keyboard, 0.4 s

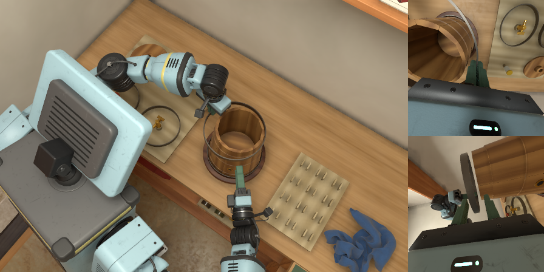R 115 1159 337, -5 0 100, 0 100 0, 36. L 31 1137 545, -1 100 2, -71 -1 70, 3. Base. Camera 2292, 0 93 37, 100 0 0

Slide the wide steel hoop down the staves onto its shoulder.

L> d2 s3 x3
